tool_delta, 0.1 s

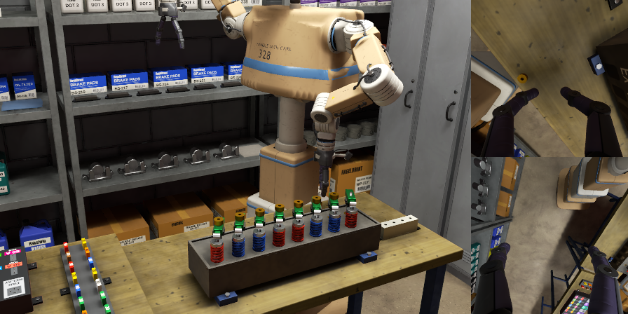R -248 248 1860, 0 100 0, 71 0 -71, 126, tips 0 -74 146, 0 74 147. L 296 680 1488, 0 100 0, -6 0 -100, 35, tips 0 26 146, 0 -26 146. Base. Camera 1582, 0 35 93, 100 0 0

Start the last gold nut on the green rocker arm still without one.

R500500500 L500464525500500468501t500500500i500501500 B500500500
